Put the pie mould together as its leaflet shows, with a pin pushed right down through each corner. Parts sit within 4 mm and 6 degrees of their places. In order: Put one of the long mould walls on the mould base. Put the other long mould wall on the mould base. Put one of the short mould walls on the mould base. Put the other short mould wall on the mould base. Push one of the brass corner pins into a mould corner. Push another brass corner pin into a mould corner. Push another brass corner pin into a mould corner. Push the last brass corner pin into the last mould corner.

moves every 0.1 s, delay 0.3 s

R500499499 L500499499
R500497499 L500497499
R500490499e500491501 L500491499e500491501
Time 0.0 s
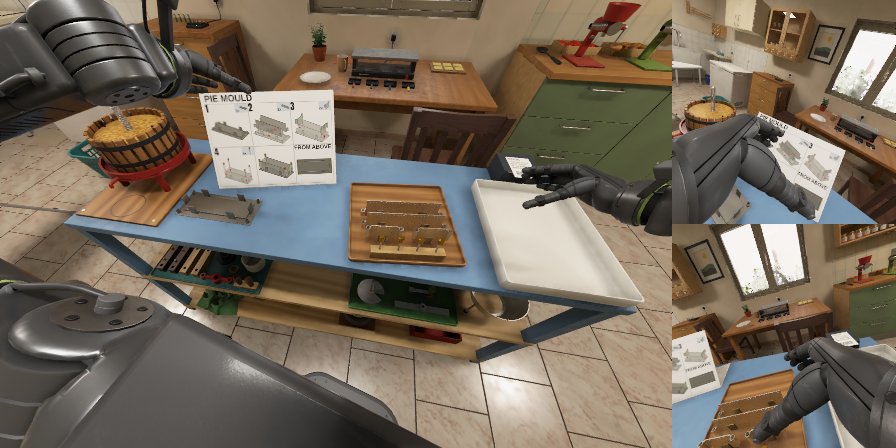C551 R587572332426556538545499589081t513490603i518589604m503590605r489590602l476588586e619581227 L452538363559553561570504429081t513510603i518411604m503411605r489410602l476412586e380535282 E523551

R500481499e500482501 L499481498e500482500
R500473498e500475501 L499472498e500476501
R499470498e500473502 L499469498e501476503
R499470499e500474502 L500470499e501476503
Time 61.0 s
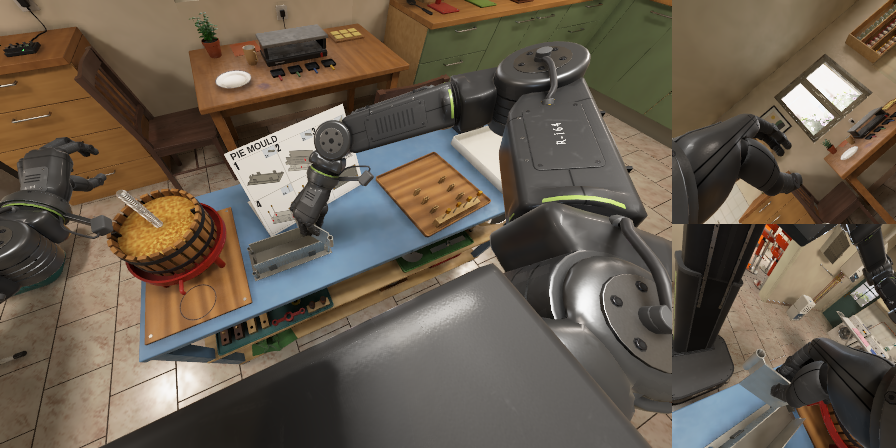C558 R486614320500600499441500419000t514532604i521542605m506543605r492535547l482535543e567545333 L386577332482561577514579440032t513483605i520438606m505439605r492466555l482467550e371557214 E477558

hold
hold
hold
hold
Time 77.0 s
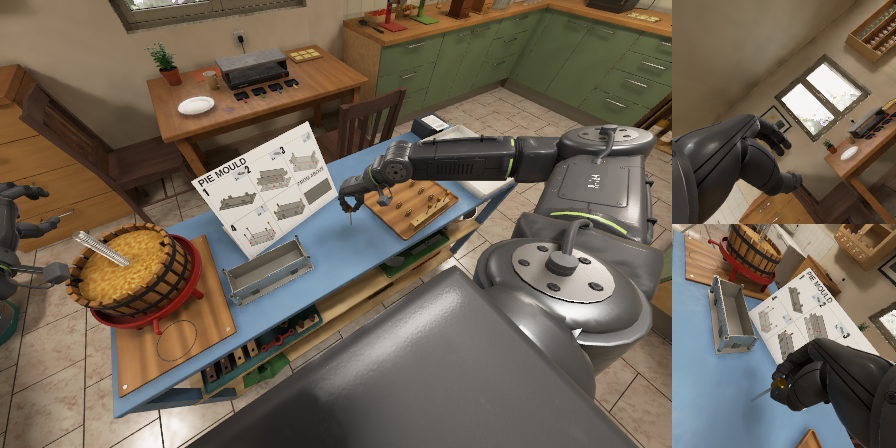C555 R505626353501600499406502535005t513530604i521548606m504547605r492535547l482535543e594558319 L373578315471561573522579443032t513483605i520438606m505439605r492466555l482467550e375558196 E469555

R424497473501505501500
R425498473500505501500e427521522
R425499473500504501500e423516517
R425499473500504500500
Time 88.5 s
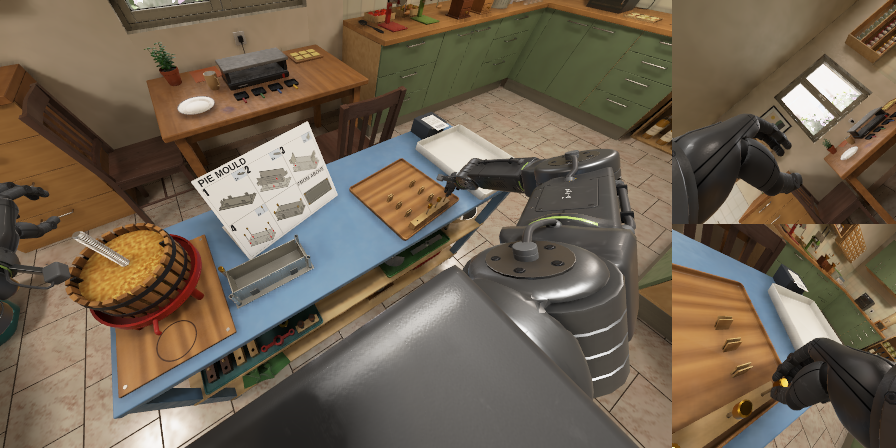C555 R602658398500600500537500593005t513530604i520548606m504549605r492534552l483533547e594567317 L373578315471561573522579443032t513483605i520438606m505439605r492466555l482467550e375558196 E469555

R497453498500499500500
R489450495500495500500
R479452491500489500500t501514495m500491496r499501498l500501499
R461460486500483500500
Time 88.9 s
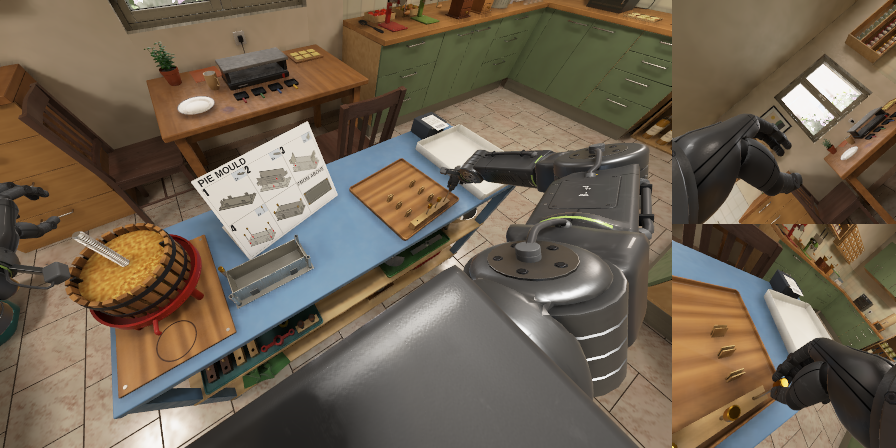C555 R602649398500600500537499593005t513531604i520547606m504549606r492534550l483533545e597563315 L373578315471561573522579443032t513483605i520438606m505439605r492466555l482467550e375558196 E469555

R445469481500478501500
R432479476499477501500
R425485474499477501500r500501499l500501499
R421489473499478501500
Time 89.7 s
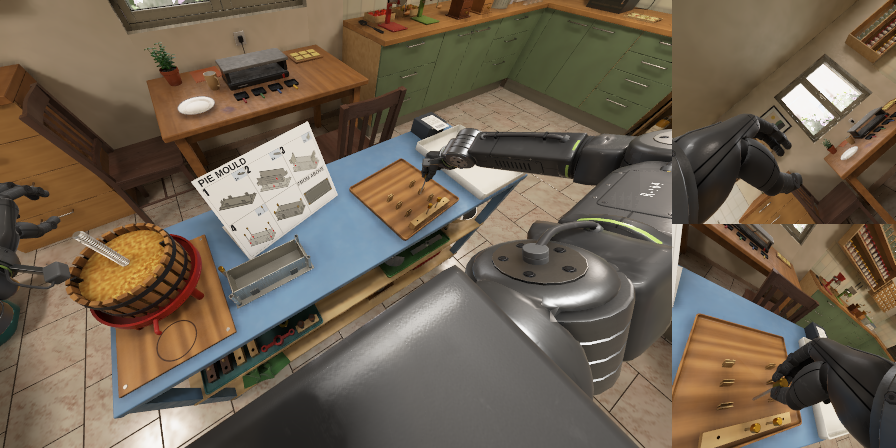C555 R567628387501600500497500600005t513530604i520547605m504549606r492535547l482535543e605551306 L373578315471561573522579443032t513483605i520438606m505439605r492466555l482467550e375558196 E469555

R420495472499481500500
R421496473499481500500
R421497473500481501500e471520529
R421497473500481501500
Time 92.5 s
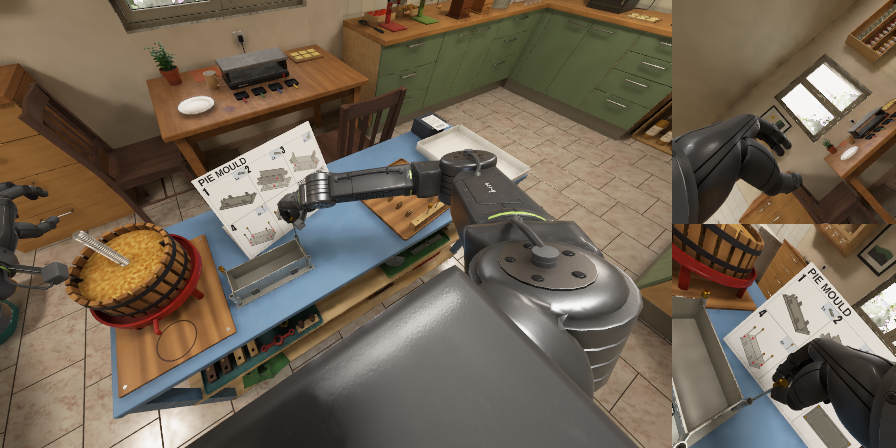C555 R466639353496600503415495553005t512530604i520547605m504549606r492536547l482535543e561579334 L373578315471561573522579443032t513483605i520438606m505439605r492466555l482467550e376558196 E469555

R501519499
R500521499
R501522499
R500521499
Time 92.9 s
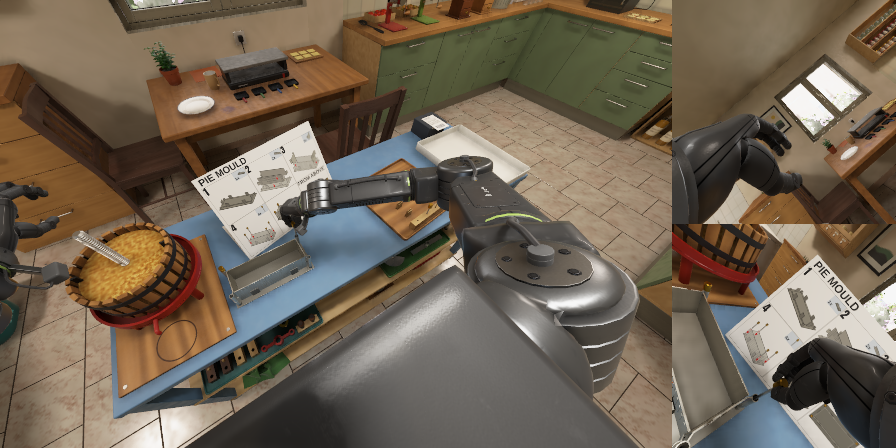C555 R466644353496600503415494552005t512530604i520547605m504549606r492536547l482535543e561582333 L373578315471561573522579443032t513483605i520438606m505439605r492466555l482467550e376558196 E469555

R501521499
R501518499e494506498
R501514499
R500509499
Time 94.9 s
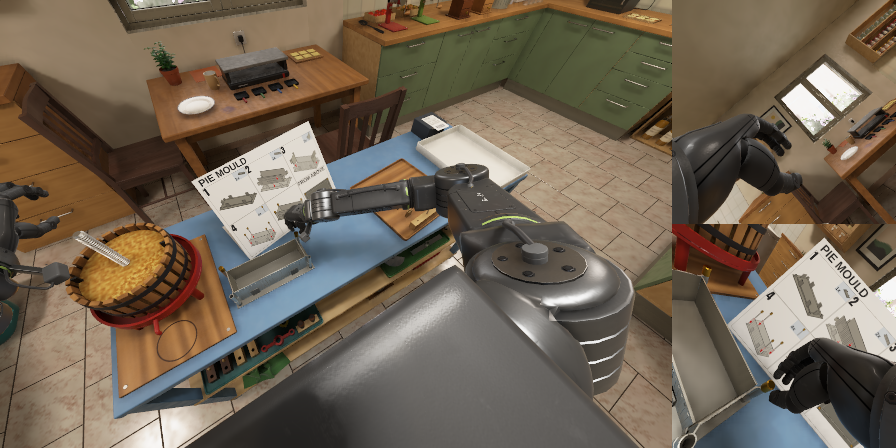C555 R469650354496600504418494556018t512524605i520554606m504556606r492536548l482535544e561585331 L373578315471561573522579443032t513483605i520438606m505439605r492466555l482467550e376558196 E469555

R574488521499517499500r500498503l501500501
R576491522499516499500r500499503l501500501
R576492522499515499500
R576493523499515499500l500500502
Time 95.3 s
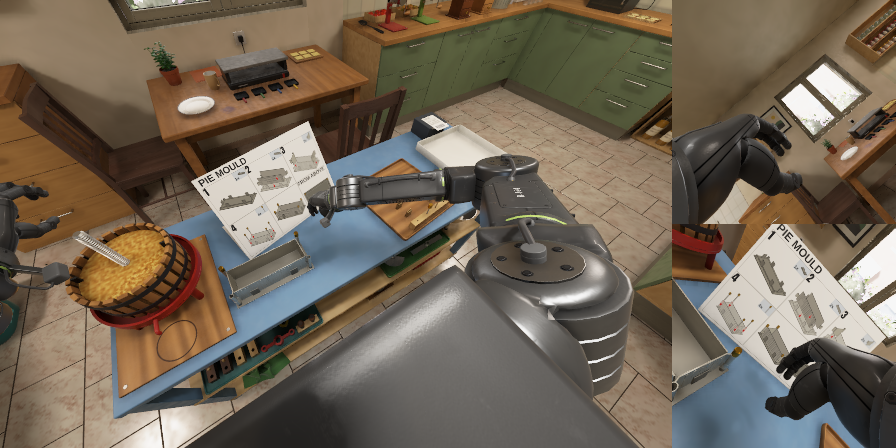C555 R486642359497600504429495570032t513517605i520562606m505562606r492534552l481533548e576578328 L373578315471561573522579443032t513483605i520438606m505439605r492466555l482467550e376558196 E469555

R576494522499515499500r500501501
R576495522499515499500
R576496522499515499500
R576496522500515500500
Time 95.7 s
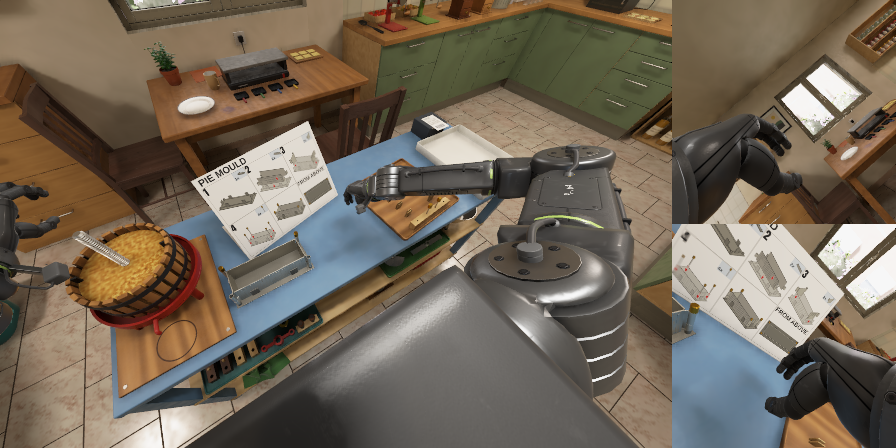C555 R516639368498600503445497583033t513517605i520562606m505562606r492533555l482533549e592567320 L373578315471561573522579443032t513483605i520438606m505439605r492466555l482467550e375558196 E469555

R576497522500515500500
R576498522499515499500
R576499522499515499500
R575501522499516499500
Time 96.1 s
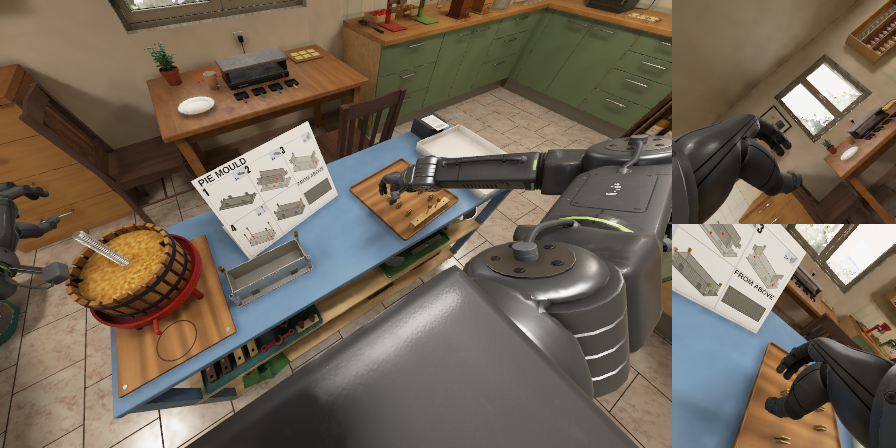C555 R543638376499600502461497592033t513517605i520562606m505562606r492534555l482533550e601558312 L373578315471561573522579443032t513483605i520438606m505439605r492466555l482467550e375558196 E469555

R574503521500517499500
R569507520500518499500
R561511518500518499500
R546517513499515500500
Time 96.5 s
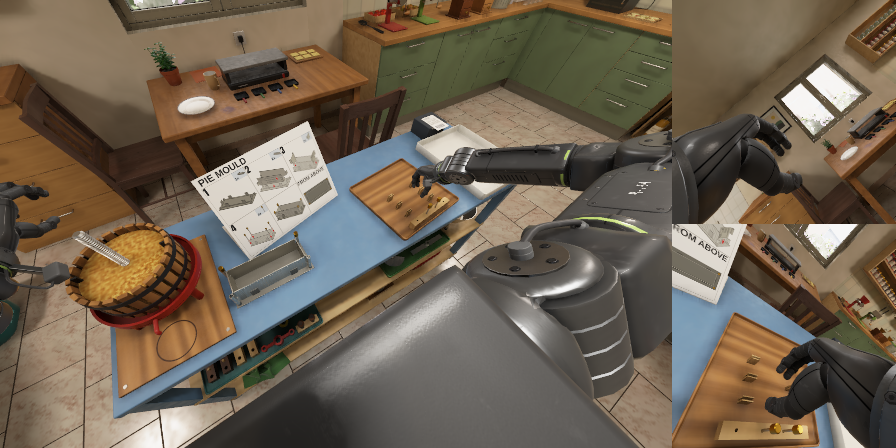C555 R569638384499600501479499598033t513517605i520562606m505562606r492534555l482533550e605552307 L373578315471561573522579443032t513483605i520438606m505439605r492466555l482467550e375558196 E469555

R530520508500511500500
R516519504500506499500
R506515501
R501509500500501499500
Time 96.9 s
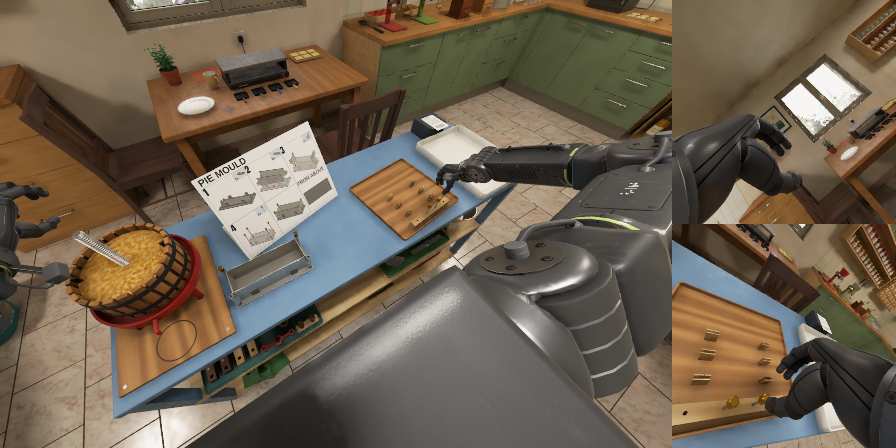C555 R588642390499600500497500600033t513517605i520562606m505562606r492534555l482533550e604553308 L373578315471561573522579443032t513483605i520438606m505439605r492466555l482467550e375558196 E469555

hold
hold
R500499498
hold
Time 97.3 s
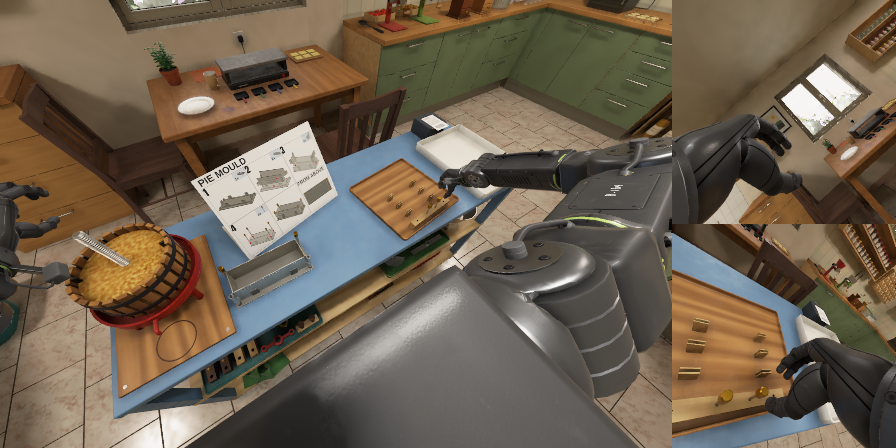C555 R592647391500600500503500600033t513517605i520562606m505562606r492534555l482533550e603557310 L373578315471561573522579443032t513483605i520438606m505439605r492466555l482467550e375558196 E469555

hold
R499504499t500504500i500496500m500496500
R499509499t500506500i500494500m500494500
R499516499i500494500
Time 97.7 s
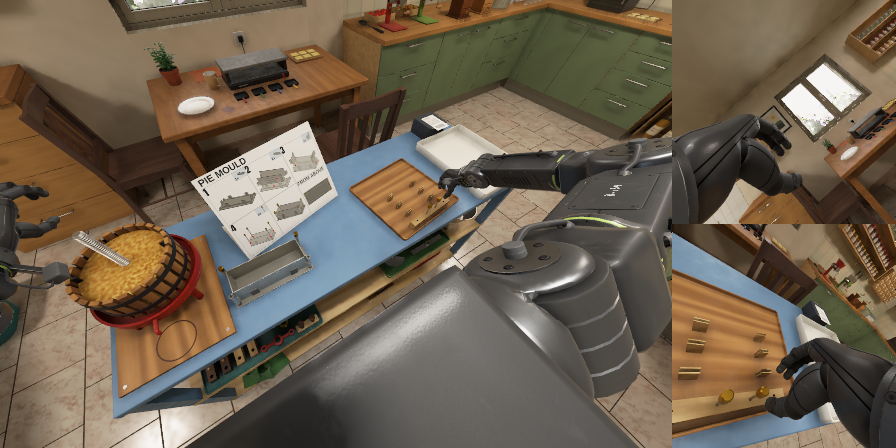C555 R592648391500600500503500600033t513517605i520562606m505562606r492534555l482533550e602557310 L373578315471561573522579443032t513483605i520438606m505439605r492466555l482467550e375558196 E469555

R499521499t500506500i500494500m500494500
R500521499t500505500i500494500m500494500
R500517498t500505500i500494500m500494500
R500510498t500505500i500494500m500494500
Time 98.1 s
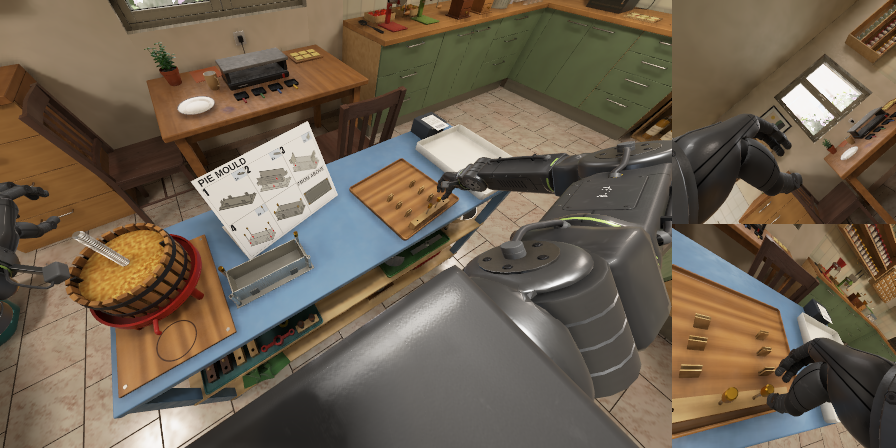C555 R592652391500600500503500600022t513522605i520556606m505557606r492534555l482533550e602559311 L373578315471561573522579443032t513483605i520438606m505439605r492466555l482467550e375558196 E469555

Rt500505500i500494500m500494500
R500500499t500506499i500494499m500493499
Rt500504499i500497499m500497499
Rt500510496i499496498m500496497r500500499l500500499
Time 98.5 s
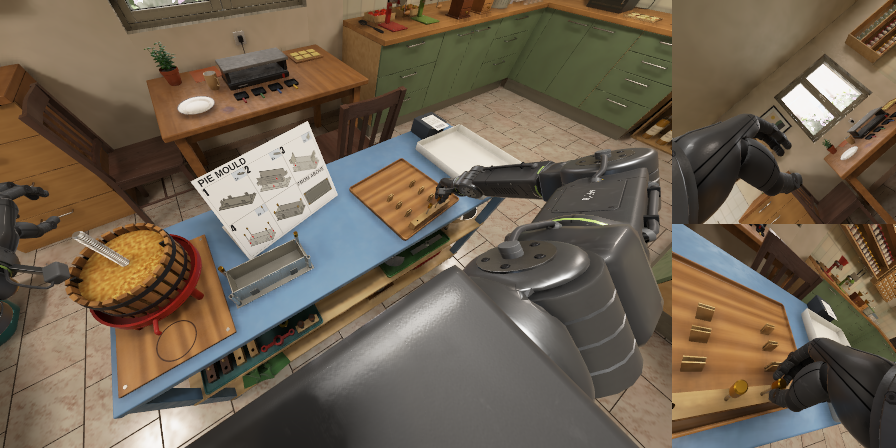C555 R592658391500600500503500600010t513527605i520550606m505550606r492534555l482533550e600563313 L373578315471561573522579443032t513483605i520438606m505439605r492466555l482467550e375558196 E469555

Rt501516494i498494497m499494496r500500497l501500498
Rt501517494i498493497m499493496
Rm499492496l501500498
Rr500500498l500500498
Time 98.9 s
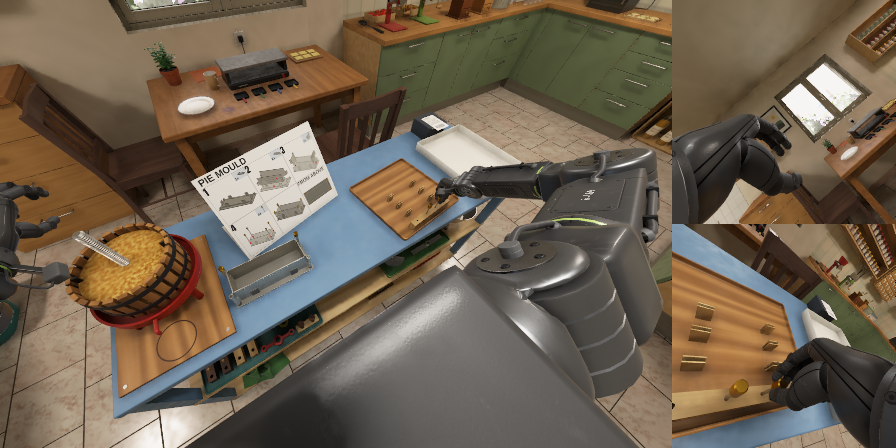C555 R592658391500600500503500600007t513528605i520547605m506548606r492534555l482533550e600564313 L373578315471561573522579443032t513483605i520438606m505439605r492466555l482467550e375558196 E469555

R500497499r500500498
R500487499r500500498l500500498
R500475499
R499461499r500500498l501501498
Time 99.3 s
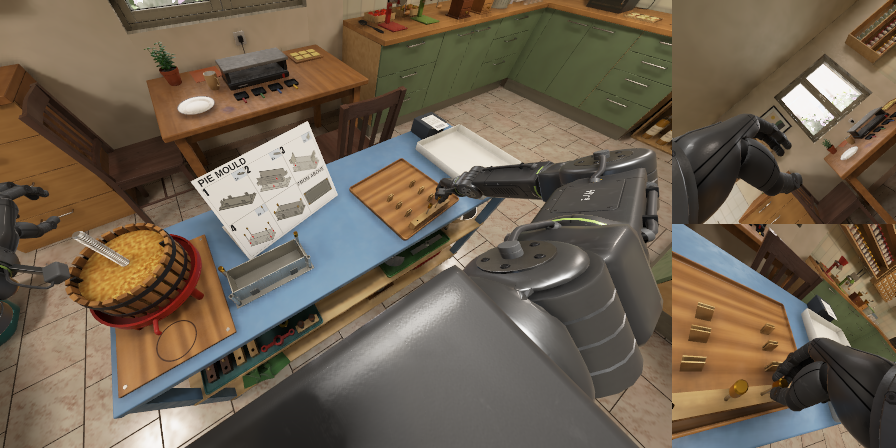C555 R592658391500600500503500600006t513529604i520547605m505548605r492534552l482533547e599564313 L373578315471561573522579443032t513483605i520438606m505439605r492466555l482467550e375558196 E469555

R497453497500499500500
R490450493500497500500
R480452488500494500500i498492497r500501498l500500498e514474482
R463460480500491500500e512479482
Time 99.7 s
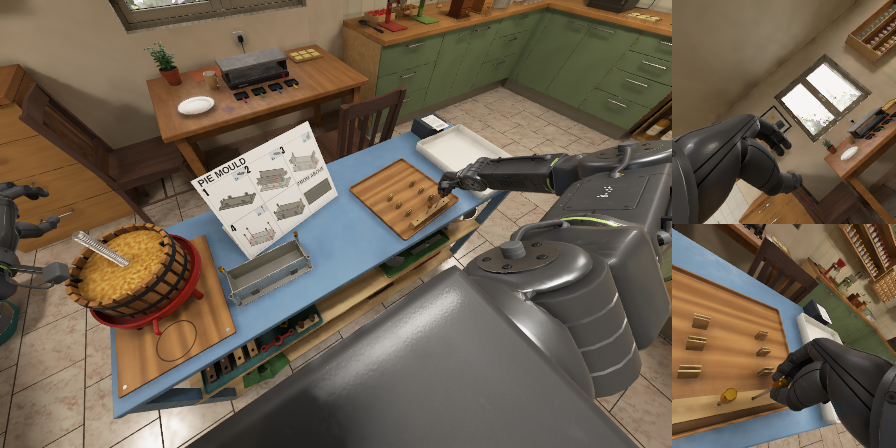C555 R592649391500600500503500600006t513529604i520547605m505548605r492534550l483534545e602559311 L373578315471561573522579443032t513483605i520438606m505439605r492466555l482467550e375558196 E469555

R448469473500489500500
R436478467500487501500
R430485464499487501500r499501499l500501500
R427489463499488501500
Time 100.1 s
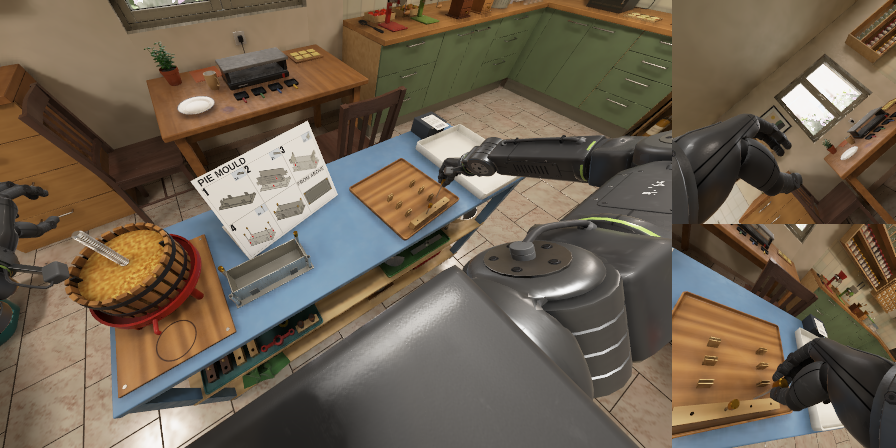C555 R583633387501600501495499600006t513529604i520547605m505548605r492535548l482534543e606549305 L373578315471561573522579443032t513483605i520438606m505439605r492466555l482467550e375558196 E469555

R426491462499489500500
R425493462500489500500
R425494462500489501500
R425495462500489501500
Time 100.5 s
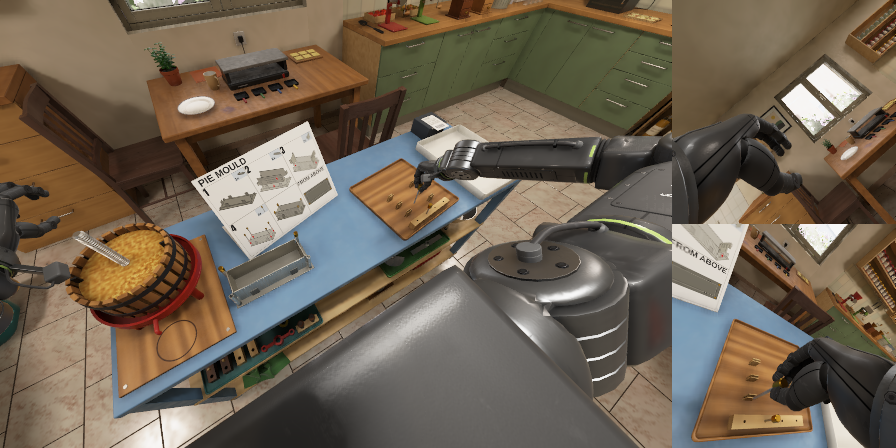C555 R559627375501600500481500598006t513529604i520547605m505548605r491535547l482535543e608547302 L373578315471561573522579443032t513483605i520438606m505439605r492466555l482467550e375558196 E469555

R426495462499489501500
R426496462499489501500
R427497462500489500500
R426498463500489500500e458536537
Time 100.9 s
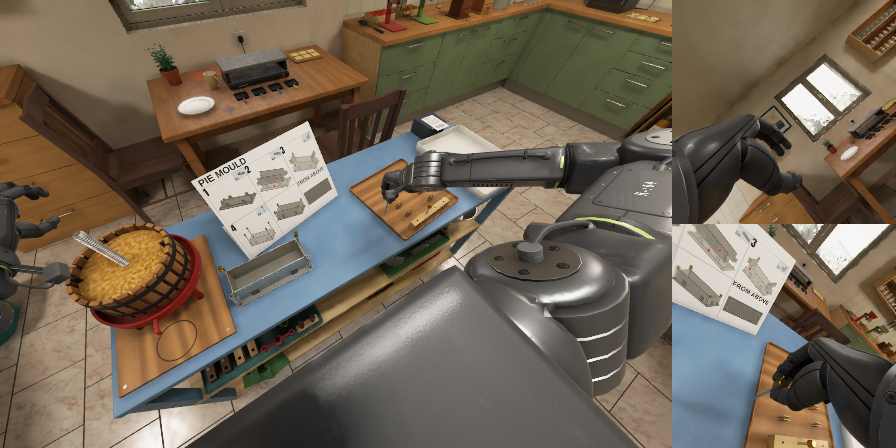C555 R536626364501600501470500595006t513529604i520547605m505548605r491535547l482535543e604552308 L373578315471561573522579443032t513483605i520438606m505439605r492466555l482467550e375558196 E469555

R426500463500489500500e451537537
R427503463500488501500e443536534
R430505464500487501500e441535528
R440510468500487501500e446530520
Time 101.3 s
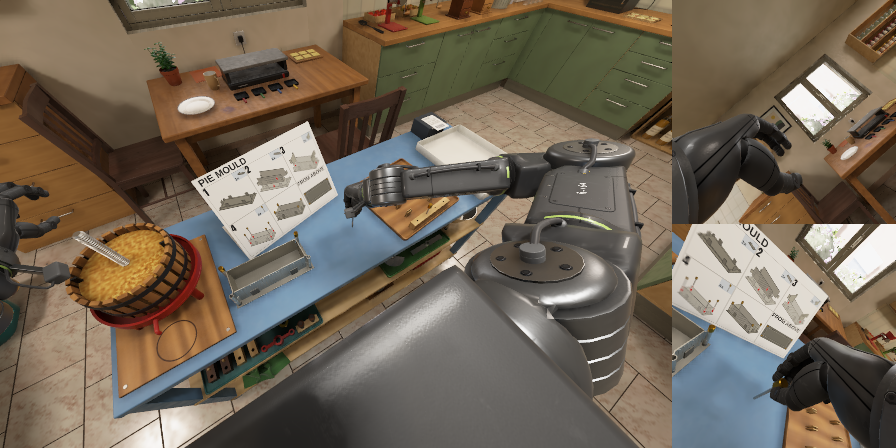C555 R507625349501600500456500590006t513529604i520547605m505548605r491535547l482535543e594564319 L373578315471561573522579443032t513483605i520438606m505439605r492466555l482467550e375558196 E469555

R452513474500488500500
R470515482500492500500
R484513490500495501500
hold
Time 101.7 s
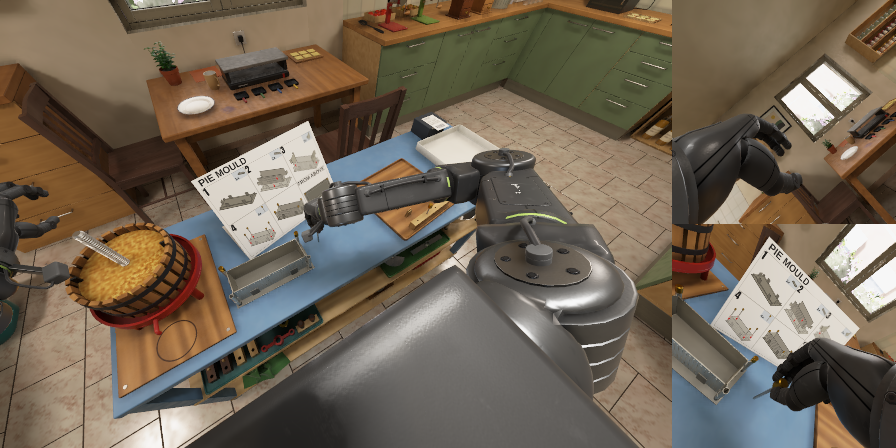C555 R483627337500600500443500582006t513529604i520547605m505548605r491535547l482535543e574576330 L373578315471562573522579443032t513483605i520438606m505439605r492466555l482467550e376558196 E469555

hold
R501501499
hold
hold
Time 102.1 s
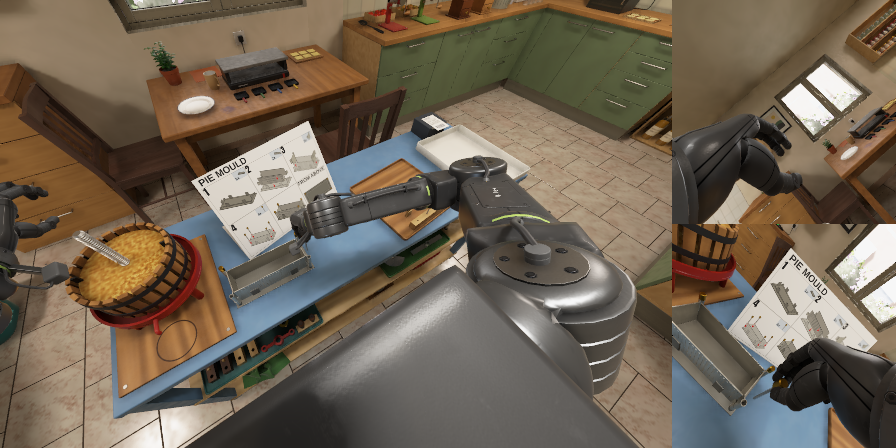C555 R477631334500600500438500578006t513529604i520547605m505548605r491535547l482535543e566581331 L373578315471561573522579443032t513483605i520438606m505439605r492466555l482467550e376558196 E469555

hold
hold
R502499500
R503499500
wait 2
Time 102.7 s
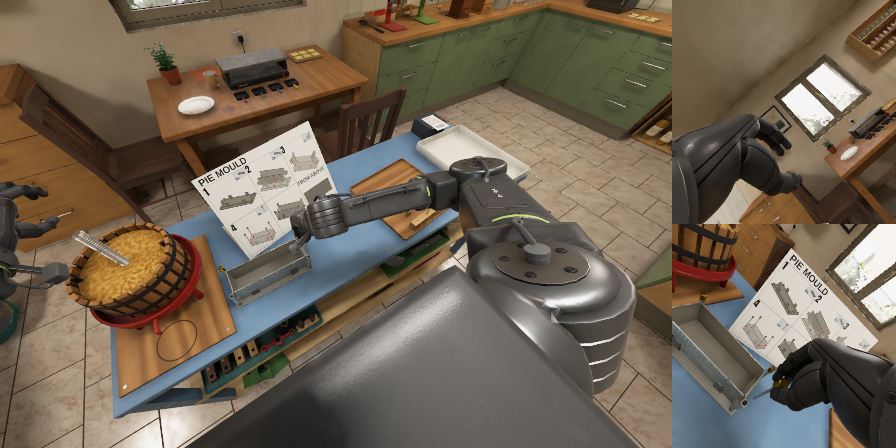C555 R477632334500600500438500578006t513529604i520547605m505548605r491535547l482535543e566581331 L373578315471561573522579443032t513483605i520438606m505439605r492466555l482467550e376558196 E469555

hold
R501507499
R501514499
R501518499501500501500
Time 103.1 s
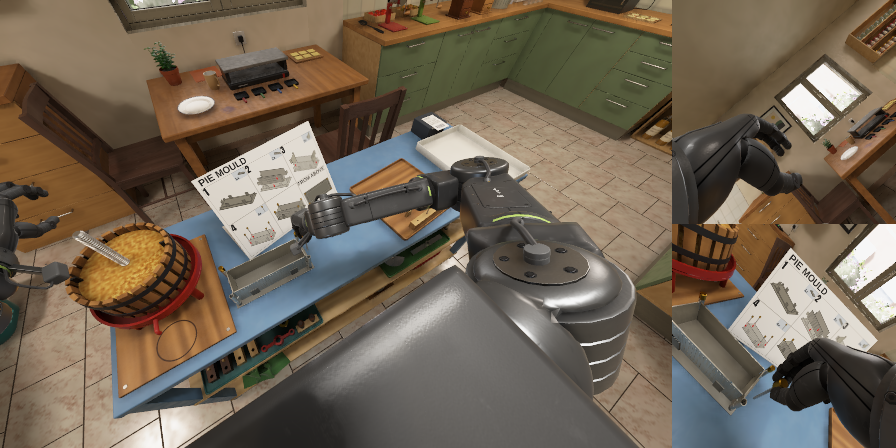C555 R477632334500600500438500578006t513529604i520547605m505548605r491535547l482535543e567581331 L373578315471561573522579443032t513483605i520438606m505439605r492466555l482467550e376558196 E469555

R501517499
R501515499
R501513499
R501513499500500501500
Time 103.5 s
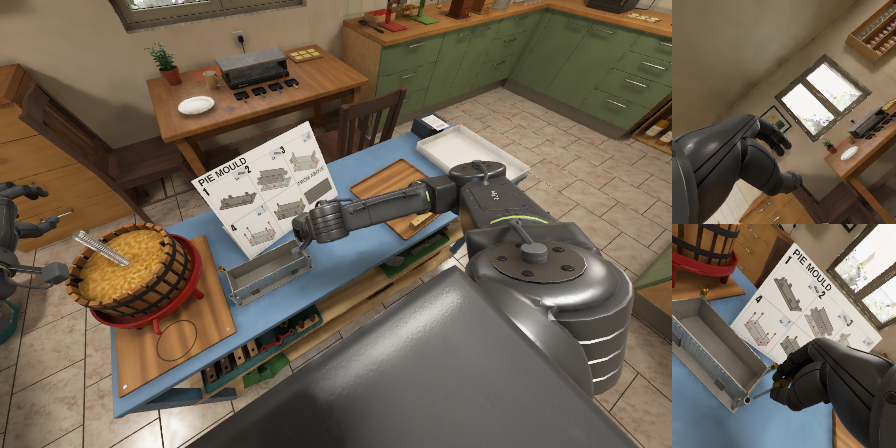C555 R477636334499600501438499578006t513529604i520547605m505548605r491535547l482535543e567583330 L373578315471561573522579443032t513483605i520438606m505439605r492466555l482467550e376558196 E469555

R501514500
R501516500
R501519499
R501521499
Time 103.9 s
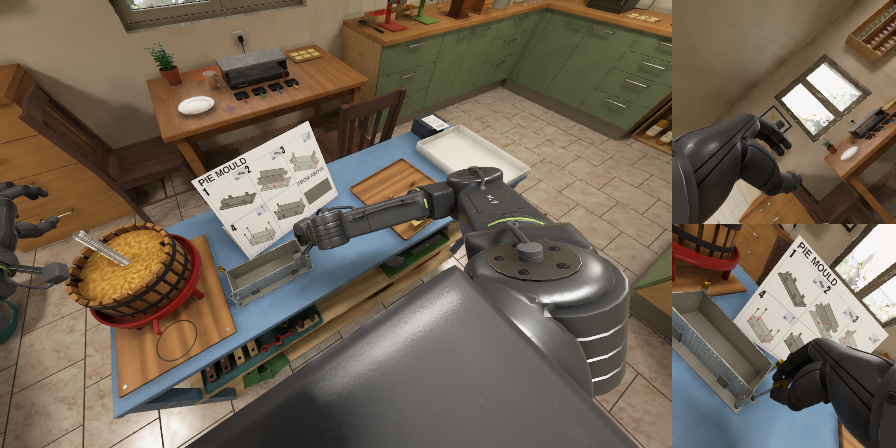C555 R477642334499600501438498578006t513529604i520547605m505548605r491535547l482535543e567585329 L373578315471561573522579443032t513483605i520438606m505439605r492466555l482467550e376558196 E469555

R501521499e496507497
R501521499e496506498
R501520499
R501517499
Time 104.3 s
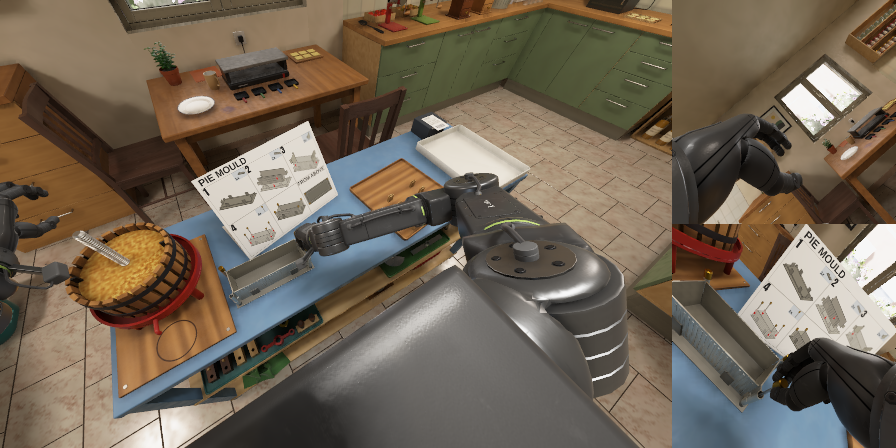C555 R477649334498600501438498578006t513529604i520547605m505548605r491535547l482535543e566588328 L373578315471561573522579443032t513483605i520438606m505439605r492466555l482467550e376558196 E469555

R501514499
R501510499
R501506499
R501503500
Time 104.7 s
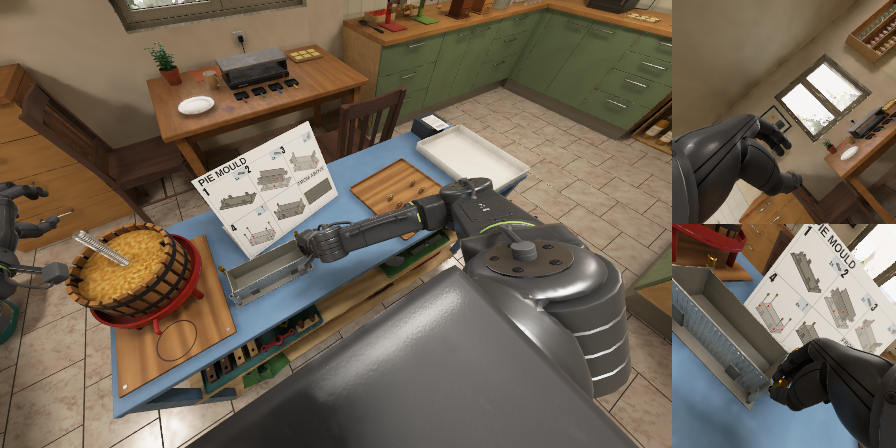C555 R477655334498600501438498578006t513529604i520547605m505548605r491535547l482535543e565590327 L373578315471561573522579443032t513483605i520438606m505439605r492466555l482467550e376558196 E469555

hold
R501501500
hold
hold
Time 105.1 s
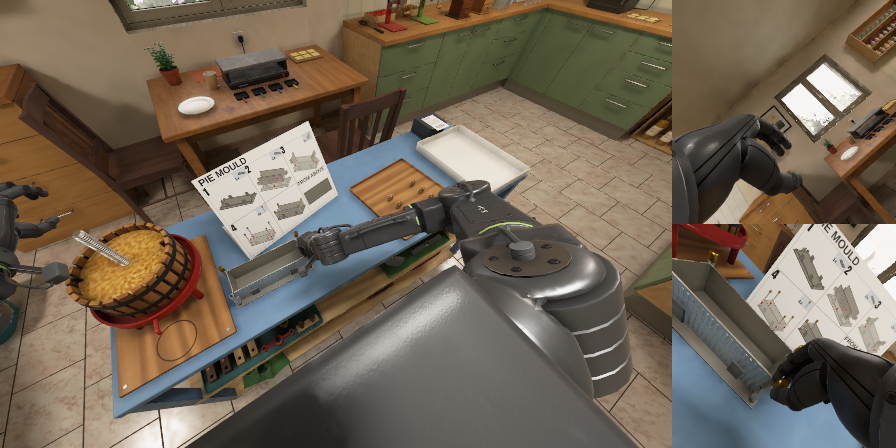C555 R477658334498600501438498578006t513529604i520547605m505548605r491535547l482535543e565592326 L373578315471561573522579443032t513483605i520438606m505439605r492466555l482467550e375558196 E469555

R501502500t500508498i499496499m500496499
Rt500501500i500501500m500500501
R501503499t500499500m500501500
R502501499t500499500i500502500m500502500
R503489500t500499499i500503500m500503499
R506475502500502499500t500498499i500504500m500503499
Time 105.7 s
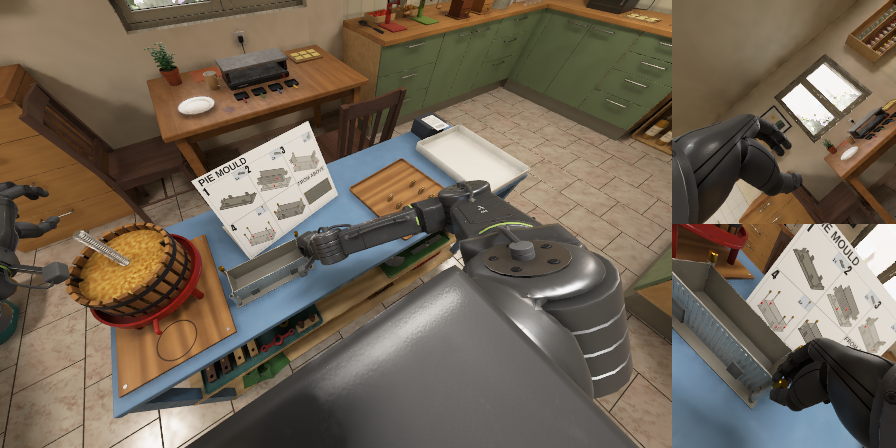C555 R477658334498600501438498578007t513528605i520547605m505549606r491535547l482535543e565592326 L373578315471561573522579443032t513483605i520438606m505439605r492466555l482467550e375558196 E469555

R514465506500505500500t500492499i500511500m500509499r500500502l500499501
R527463511500508499500t500490500i500512500m500511500r500499503l500498504
R543469518500510499500r500498504e535470499
R556475525500512499500i500504500r500499505e544465493
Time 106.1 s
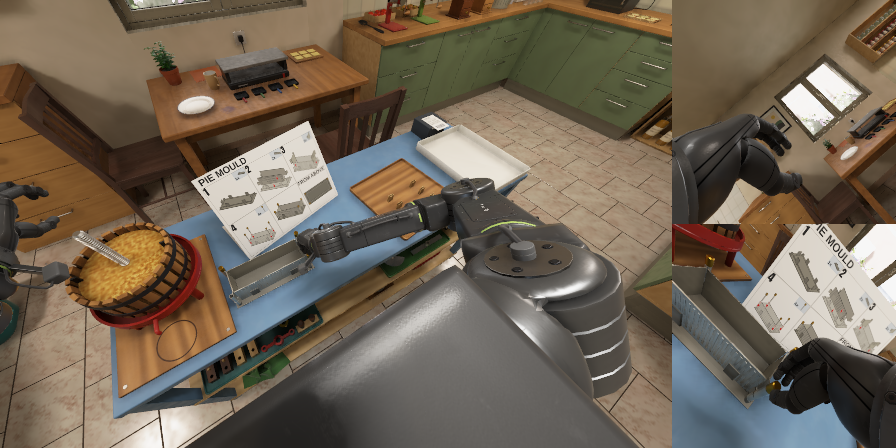C555 R478654334498600501438498579012t512526604i520550605m505551605r491535547l482535543e566590326 L373578315471561573522579443032t513483605i520438606m505439605r492466555l482467550e376558196 E469555

R564483530500513500500t500499500e549461487
R569487532499512500500l501500501
R570490532499512500500r500500502l501500501
R571491532500511499500l501500501
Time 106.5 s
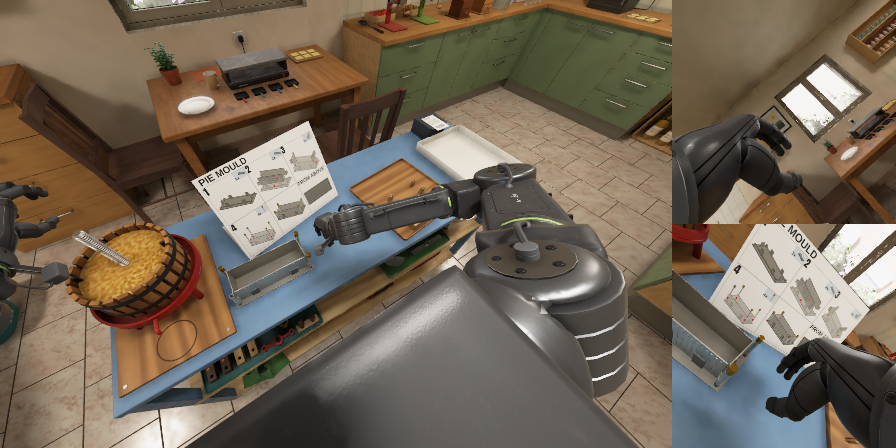C555 R493642342499600501449498586032t512517604i520562605m505562605r491534552l482533547e577581326 L373578315471561573522579443032t513483605i520438606m505439605r492466555l482467550e376558196 E469555

R571493532500511499500l500500501
R571494532500511499500r500500501l500500502
R570495532500511499500
R570496532500511499500
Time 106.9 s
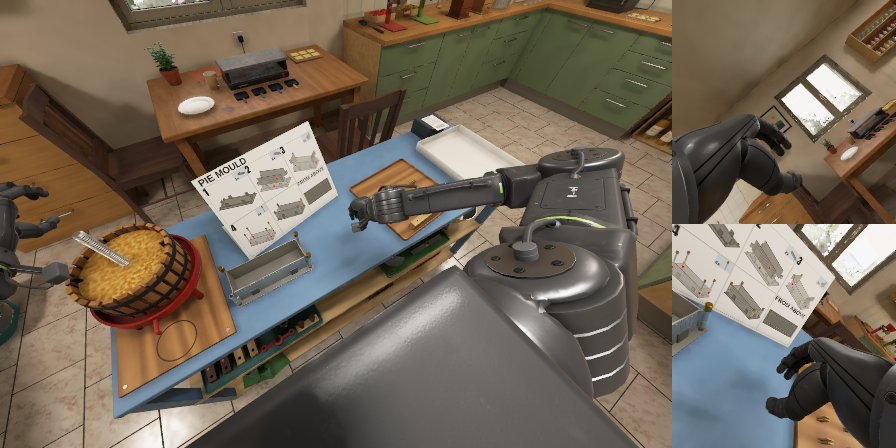C555 R515639352499600501461499592032t512517604i520562605m505562605r491534554l482533548e594567318 L373578315471561573522579443032t513483605i520438606m505439605r492466555l482467550e375558196 E469555

R570496532500512500500
R570497532500512500500
R571499532500512500500
R570502531501512499500
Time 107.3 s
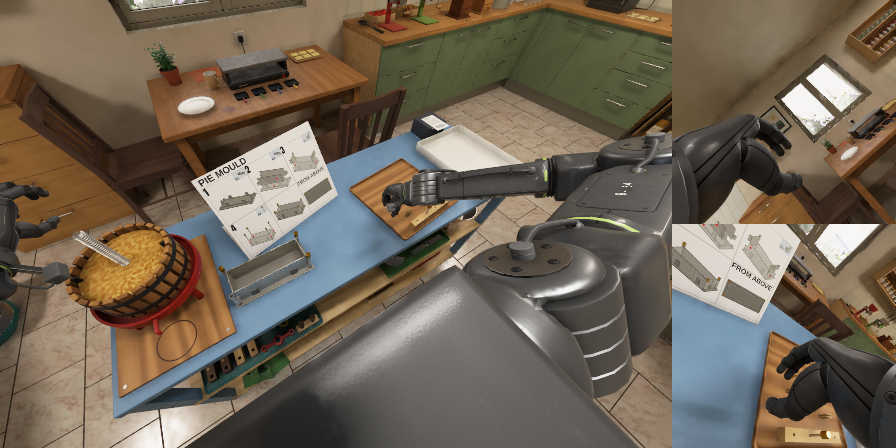C555 R543638365500600500475500597032t512517604i520562605m505562605r491534555l482533550e603555310 L373578315471561573522579443032t513483605i520438606m505439605r492466555l482467550e375558196 E469555

R564507529501513499500
R556512525500513499500
R542517518500511499500
R528521512500508499500
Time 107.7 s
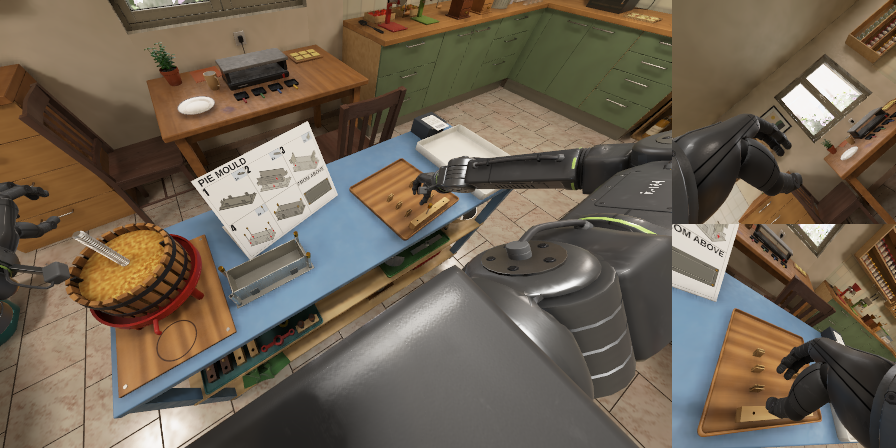C555 R564638375500600500488500599032t512517604i520562605m505562605r491534555l482533550e606549305 L373578315471561573522579443032t513483605i520438606m505439605r492466555l482467550e375558196 E469555

R514519505501505499500
R505515501
R500508499
hold
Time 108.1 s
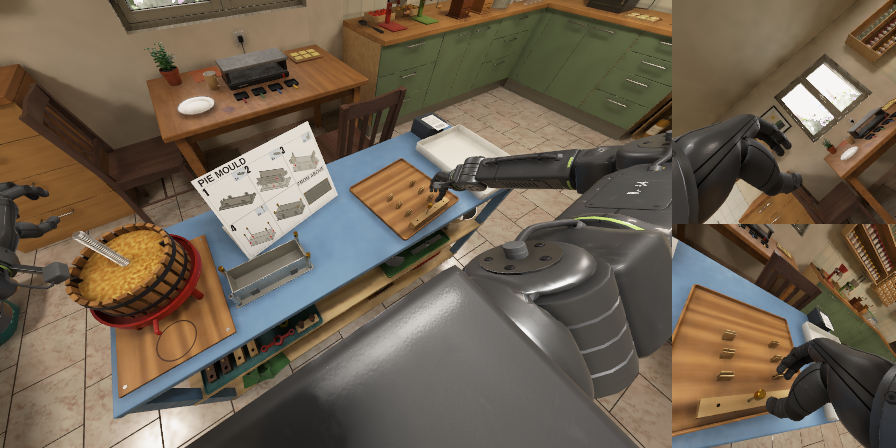C555 R582644383500600499502501600032t512517604i520562605m505562605r491534555l482533550e605551306 L373578315471561573522579443032t513483605i520438606m505439605r492466555l482467550e375558196 E469555

R499500499500500500500
hold
hold
hold
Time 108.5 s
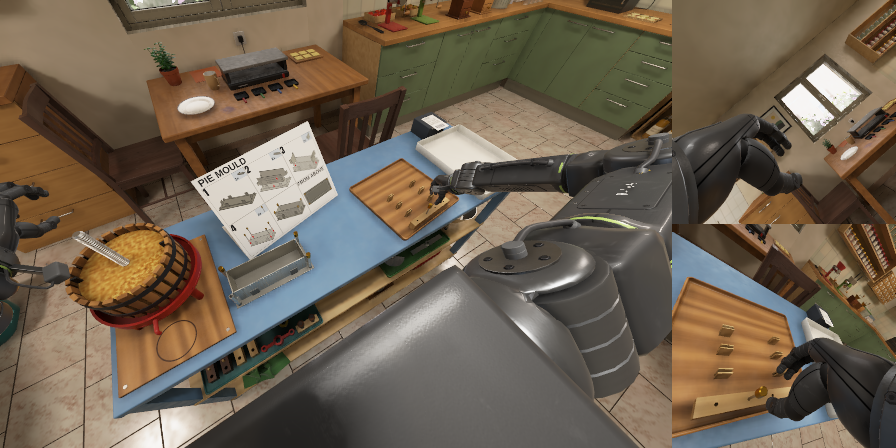C555 R582647383501600500503500600032t512517604i520562605m505562605r491534555l482533550e604554308 L373578315471561573522579443032t513483605i520438606m505439605r492466555l482467550e375558196 E469555

hold
hold
hold
R499499498
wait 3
R500505498t500502500i500498500m501497500
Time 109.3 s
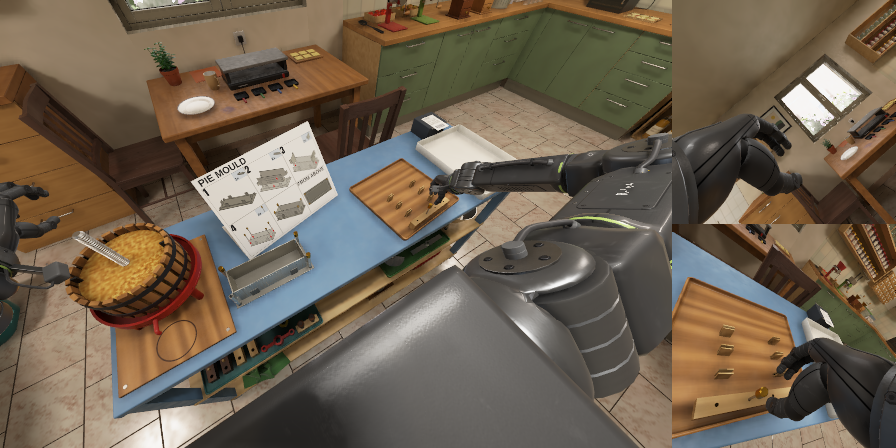C555 R582647383500600500503500600032t512517604i520562605m505562605r491534555l482533550e604554308 L373578315471561573522579443032t513483605i520438606m505439605r492466555l482467550e375558196 E469555

R500512498t500504500i500496500m501495500
R500519499t500504500i500496500
R500522499t500504500i500496500m500495500
R500521499t500503500i500496500m500495500
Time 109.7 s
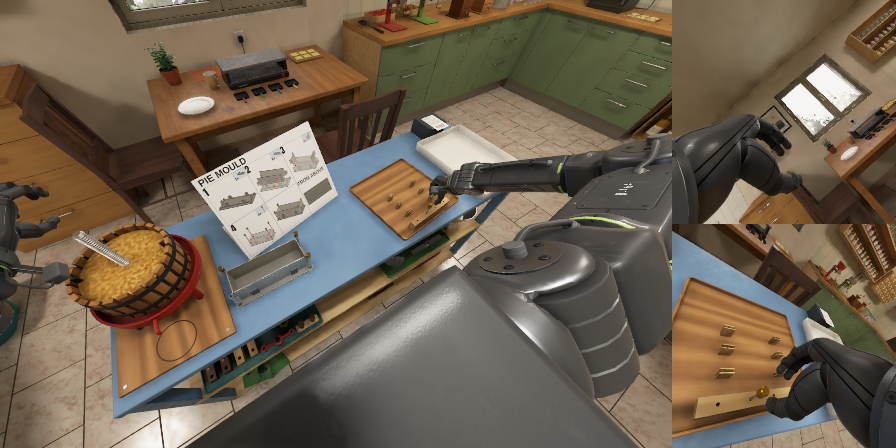C555 R582648383500600500503500600030t512518604i520561605m505561605r491534555l482533550e604554308 L373578315471561573522579443032t513483605i520438606m505439605r492466555l482467550e375558196 E469555

R500517499t500503500i500496500m500495500
R500510498t500503500i500496500m500495500
Rt500503500i500496500m500495500
Rt500503500i500496500m500495500
